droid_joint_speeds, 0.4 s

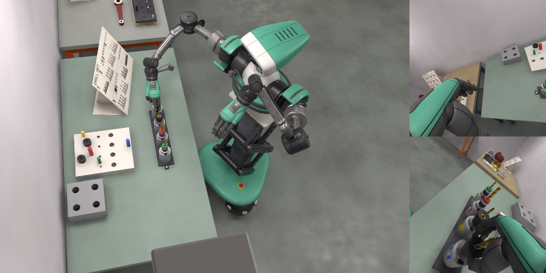R joints 109 92 -112 110 -67 57 134, 411 -343 142, -1 0 -100, 56 83 0, 35, tips 15 21 124, 24 71 126, 6 70 125, -11 42 56, -22 42 51. L joints 119 37 -57 92 81 -115 50, 437 154 539, 0 0 -100, -100 0 0, 96, tips 15 12 123, 21 -106 124, 4 -106 125, -13 -107 122, -28 -104 102. Torso joints 314. Base. Camera 1145 668 1834, -40 -34 -85, -74 67 8

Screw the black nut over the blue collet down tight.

[0.00, 0.00, 0.00, 0.00, 0.00, 0.00, 0.00, 0.55, -0.004, -0.046, 0.005, 0.003, 0.033, 0.005, -0.002, 0.026, 0.004, 0.000, 0.000, 0.000, 0.000, 0.000, 0.000, 0.00, 0.00, 0.00, 0.00, 0.00, 0.00, 0.00, 0.00, 0.000, 0.000, 0.000, 0.000, 0.000, 0.000, 0.000, 0.000, 0.000, 0.000, 0.000, 0.000, 0.000, 0.000, 0.000, 0.000, 0.000, 0.000, 0.000]
